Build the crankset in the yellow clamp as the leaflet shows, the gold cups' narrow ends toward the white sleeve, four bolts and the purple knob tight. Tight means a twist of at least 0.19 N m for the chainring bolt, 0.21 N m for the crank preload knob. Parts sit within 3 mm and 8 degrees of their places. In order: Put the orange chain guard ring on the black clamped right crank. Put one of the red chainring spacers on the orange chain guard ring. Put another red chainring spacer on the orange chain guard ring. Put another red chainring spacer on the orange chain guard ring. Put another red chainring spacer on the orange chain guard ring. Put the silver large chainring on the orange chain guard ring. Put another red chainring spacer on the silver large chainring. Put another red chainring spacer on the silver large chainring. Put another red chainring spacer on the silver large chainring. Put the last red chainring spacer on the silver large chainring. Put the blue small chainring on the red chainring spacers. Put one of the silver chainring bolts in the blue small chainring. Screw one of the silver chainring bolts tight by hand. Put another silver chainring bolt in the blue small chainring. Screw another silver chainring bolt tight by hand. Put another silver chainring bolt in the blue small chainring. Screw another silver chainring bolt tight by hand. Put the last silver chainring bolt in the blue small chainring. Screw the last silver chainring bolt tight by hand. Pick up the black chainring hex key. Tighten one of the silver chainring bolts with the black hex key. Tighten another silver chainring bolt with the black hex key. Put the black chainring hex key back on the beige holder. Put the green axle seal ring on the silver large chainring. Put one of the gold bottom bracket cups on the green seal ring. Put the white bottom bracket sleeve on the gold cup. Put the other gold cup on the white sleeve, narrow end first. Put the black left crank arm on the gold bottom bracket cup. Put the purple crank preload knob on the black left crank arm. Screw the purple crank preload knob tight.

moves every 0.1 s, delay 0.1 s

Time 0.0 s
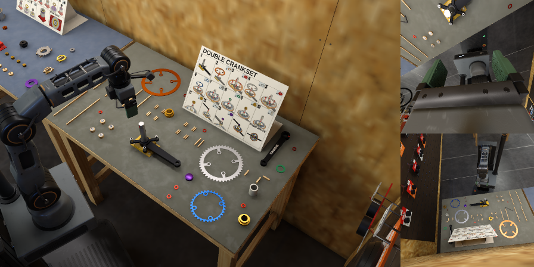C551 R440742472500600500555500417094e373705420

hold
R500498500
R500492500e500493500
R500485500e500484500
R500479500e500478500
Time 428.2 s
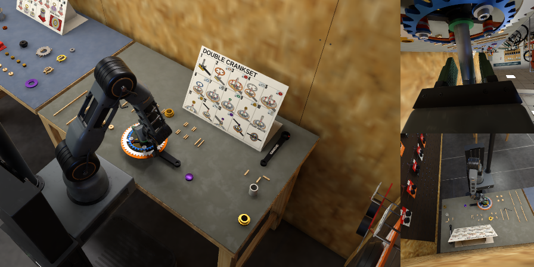C551 R442794496451560563421500439050e439685447

R503451505
R506459511
R511476520500501500500
R515493527
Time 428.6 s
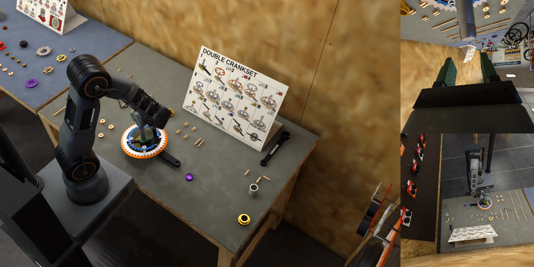C551 R444778501451560564421500439050e427679440

R519512535500502500500
R522527540500503500500
R523537543500503500500
R523542543
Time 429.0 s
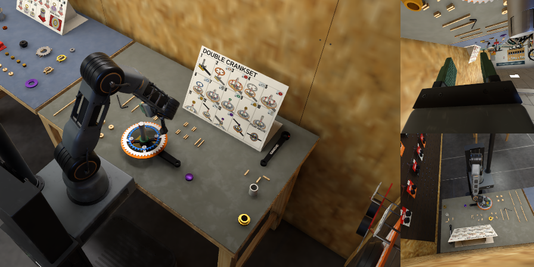C551 R451785514453560565419500441050e435684448

R523544543501503499500
R523543542
R520539537500503500500
R518533531500503500500
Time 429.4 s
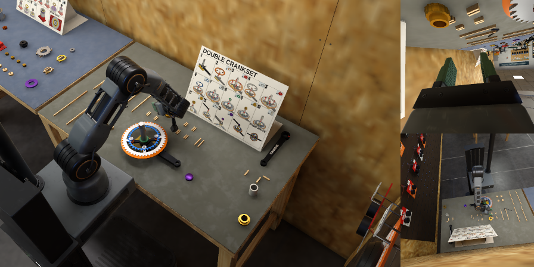C551 R461803532455560566418500443050e447700464

R513524523
R509516515
R504508507500501499500
hold
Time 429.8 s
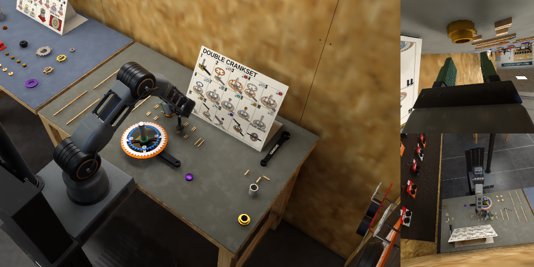C551 R465812541456560567416500445050e452712472

R500500500
hold
hold
R500502499
R500504498
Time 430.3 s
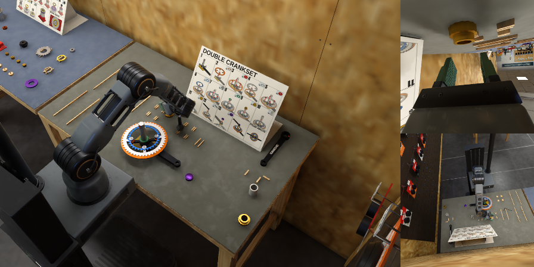C551 R465812541457560567416500446050e452712472

R501505497499501500500
R501505497
R501505497
R500505498
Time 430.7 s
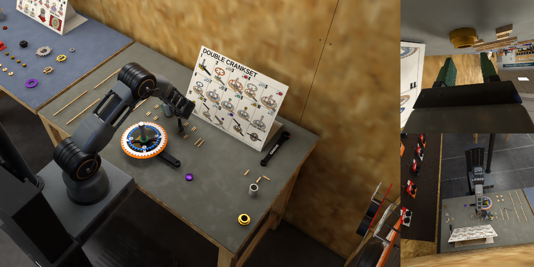C551 R466814540457561567416500446050e453713472

R500505500
R500505500
R500505500
R500504500
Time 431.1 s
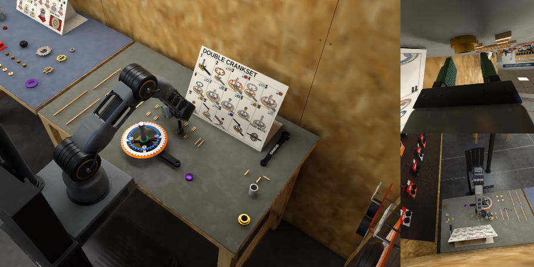C551 R466816539457561567416500446050e453714473

R500504500
R500505500
R501505500
R501503500
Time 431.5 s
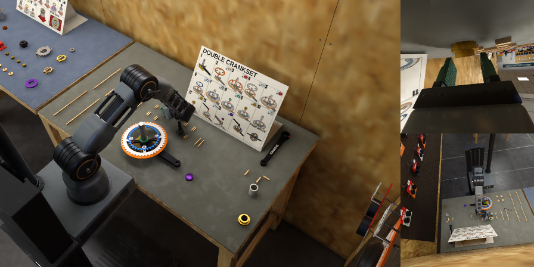C551 R466818539457561567416500446050e454716473

hold
hold
R500500500500500500460
R500500500500500500460
R500500500500500500460
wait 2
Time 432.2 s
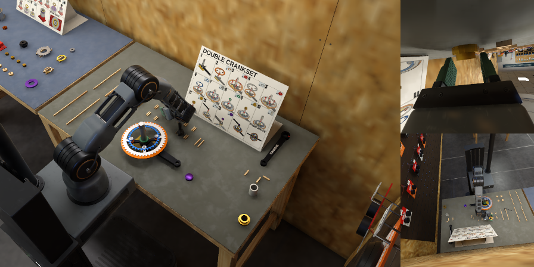C551 R466819539457561567416500446047e454716473

R500500500500500500460
R500500500500500500466
hold
hold
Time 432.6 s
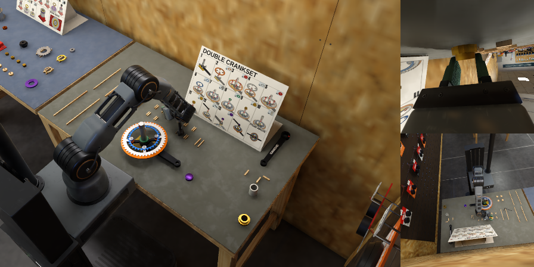C551 R466819539457561567416500446032e454716473

hold
R500490500
R499478499
R498462497
R496452493
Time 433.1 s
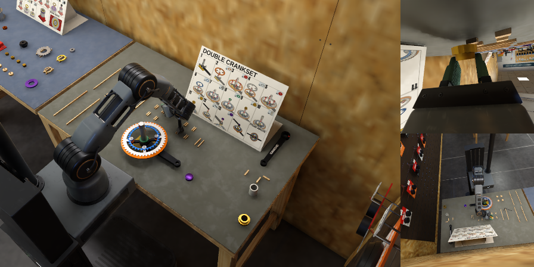C551 R465810539458561567416500446032e451710471

R492447484499499500500
R486450473499498500500
R480457462500497500500
R476465454500497500500
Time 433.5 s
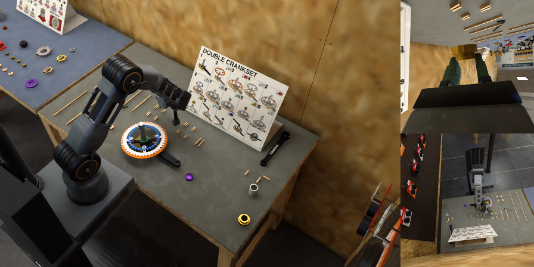C551 R460789529457562566417500445032e442693459

R473473449500497500500
R472479447500496501500
R473482449500496501500
R475485453
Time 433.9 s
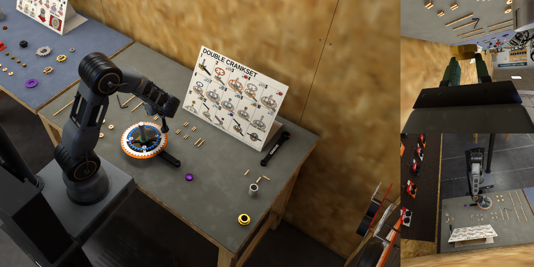C551 R450779507454561564419500442032e431681444

R479491462499497500500
R485498472
R492506485
R497510493
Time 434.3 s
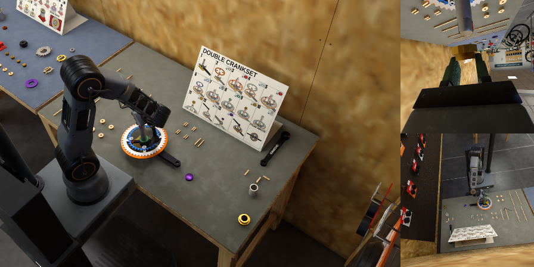C551 R443777495453561563420500440032e425677437

R499508498
hold
hold
hold
hold
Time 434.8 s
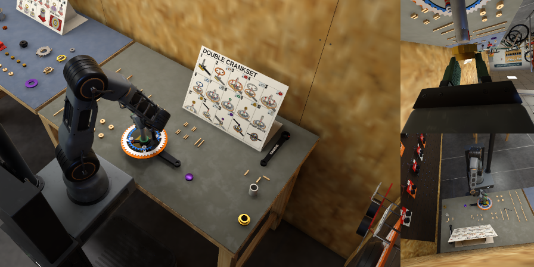C551 R443780494452562563420500439032e426678438

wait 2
R500501500
R500503501
R500505501
R500506500
R500506500
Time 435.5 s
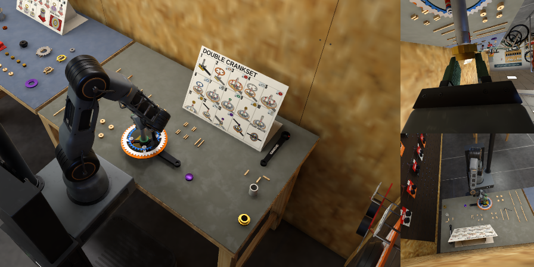C551 R443781495452562563420500439032e428679439

R500506500
R500505500
hold
R501501500
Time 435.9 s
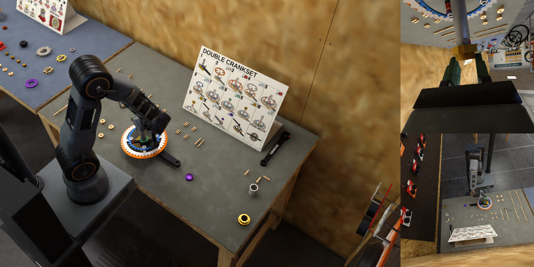C551 R443783495452562563420500439032e429679440

hold
hold
R500506500
R500512500
R501517501
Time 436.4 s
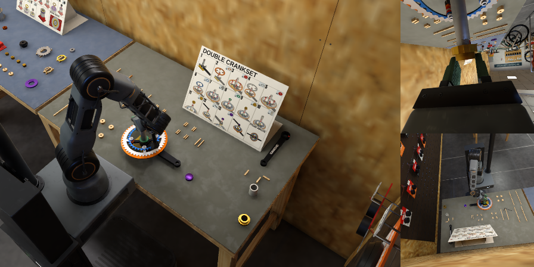C551 R443784495452562563420500439032e430680440

R501520501
R501522501
R501523501
R501522501
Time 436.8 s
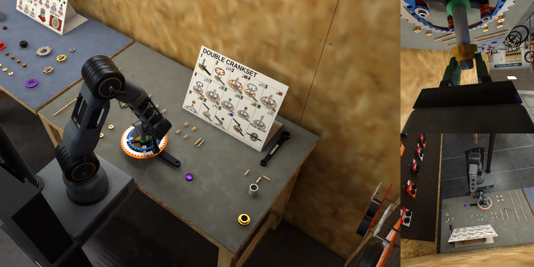C551 R443792494452562562421500439032e437684445

R501522501
R501521501
R501519501
R501514502
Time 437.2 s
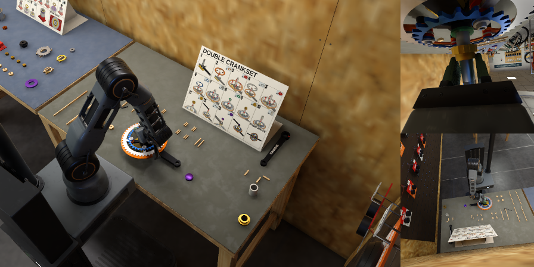C551 R442803494452562562421500439032e446691450

R501509502501500500500
R501504501
hold
hold
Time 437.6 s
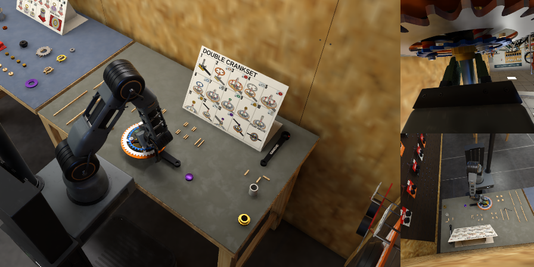C551 R442806494452561563421500439032e448693452

hold
R500500500500500500500
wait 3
R500500500500500500511
hold
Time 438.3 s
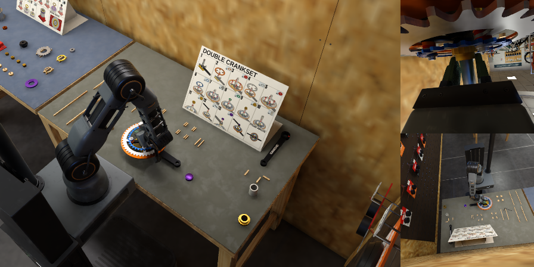C551 R442806494452561563421500439032e448693451

hold
hold
hold
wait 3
R506494494500500499503
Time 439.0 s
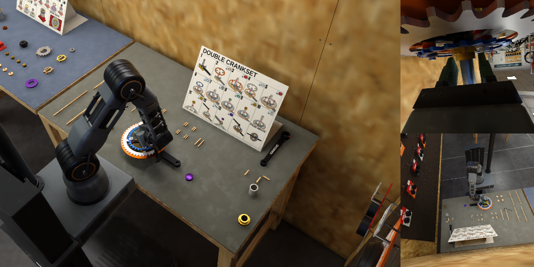C551 R442806494452561563421500439043e448693451

R513487487
R525482477500502500500
R536482470500504500500
R547487468500505500500
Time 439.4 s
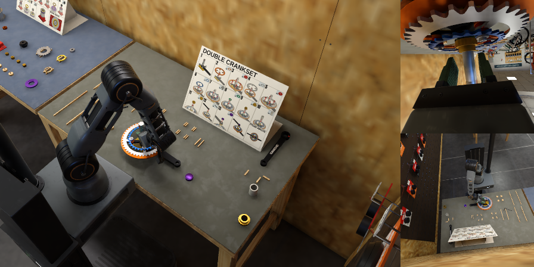C551 R450800487453561564419500441045e448689442

R554494469499507500500
R558501471499509501500
R559505473500510500500
R559508474500510500500
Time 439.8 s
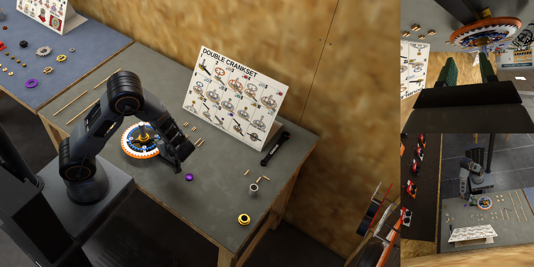C551 R473798475460561569413500450046e455693432

R560509475500510500500
R560509475500510500500
R561509475499510500500
R560509474499510500500
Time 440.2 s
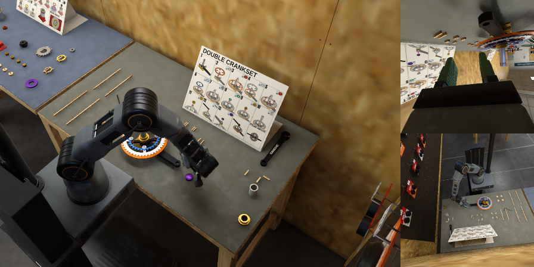C551 R494801466469561573408500461046e463699427

R560508474500511499500
R561508474500511499500
R561509475500511500500
R560509475500511500500
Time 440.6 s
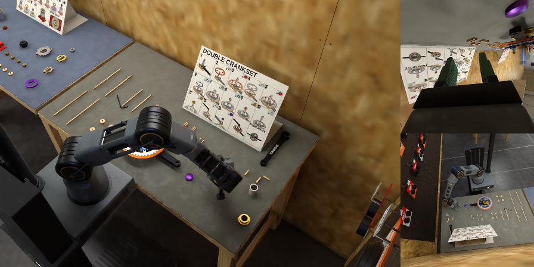C551 R523805453481561577403500477046e474715418

R559509475500510499500
R554508478500509499500
R546507482500508500500
R534505487500507500500
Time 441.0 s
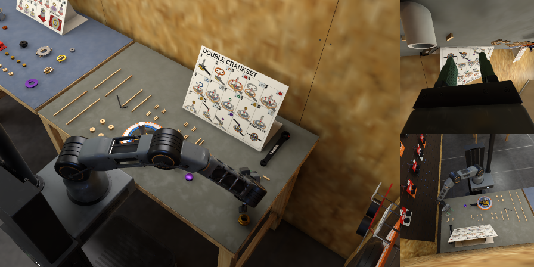C551 R546809443491561578401499490046e480733413

R522503491500505499500
R511502497
hold
hold
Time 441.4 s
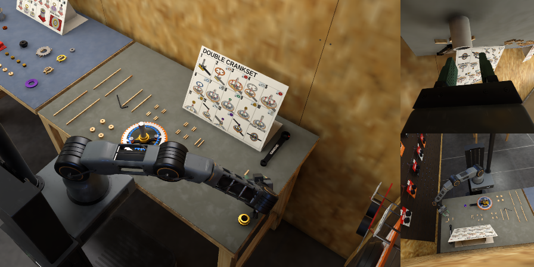C551 R554810440496561579400500495046e481739412

R500500500
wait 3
R500501499
R500502497
R500503496
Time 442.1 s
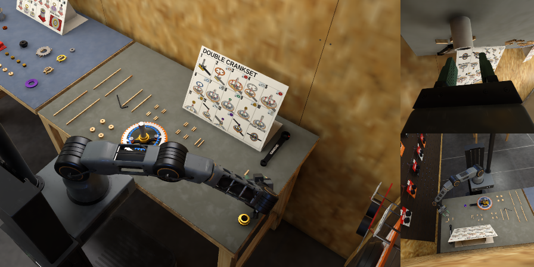C551 R554810440496561579400500495046e481739412

R500504496
R500505497
R500505498
R500505500
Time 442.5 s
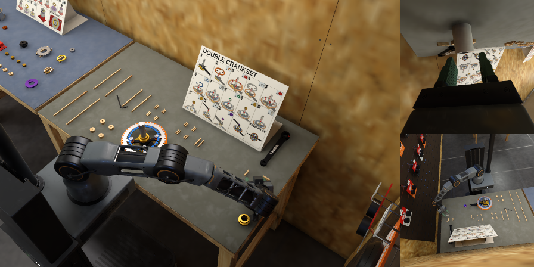C551 R554812438496561579400500495046e482742411

R500505500
R500506500
R500506500
R500506500
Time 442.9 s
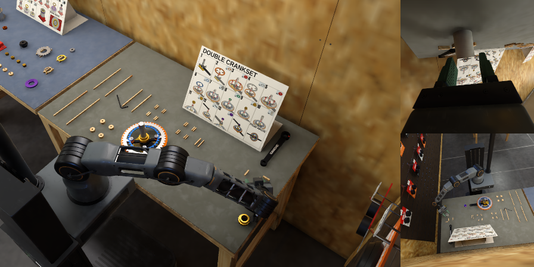C551 R554814438496561579400500495046e482744411

R501505500
R500505500
R500505500
R500504500
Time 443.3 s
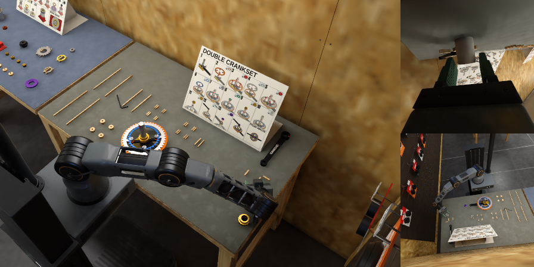C551 R554816438496561579400500495046e482745411

hold
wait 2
R500499500500500500460
R500500500500500500460
R500500500500500500460
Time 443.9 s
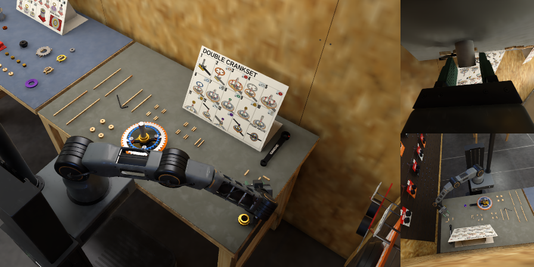C551 R554817438496561579400500495046e482746411

hold
R500500500500500500460
R500500500500500500465
hold
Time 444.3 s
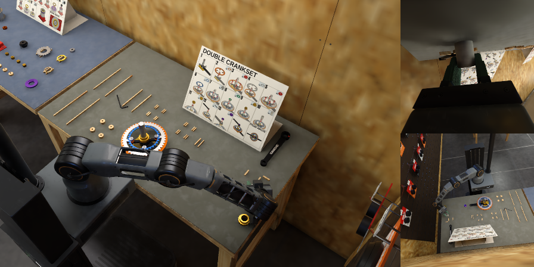C551 R554817438496561579400500495030e482746411

hold
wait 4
R500490501
R499479501
R494467503
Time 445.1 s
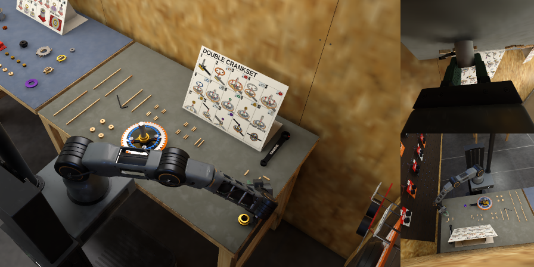C551 R554814439496561579400500495030e482745411

R486463507500498500500
R473462514500495500500
R460467521500493501500
R450473526500492501500
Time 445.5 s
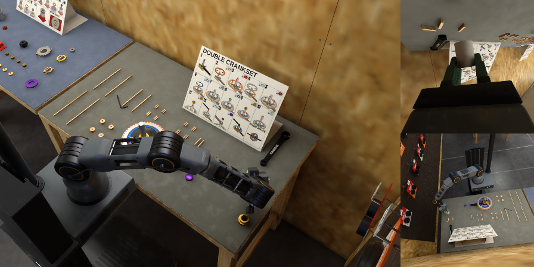C551 R544798444492562578400500490030e476721414

R446480528500491500500
R444484528500490500500
R444486529500490501500
R443487529500490501500
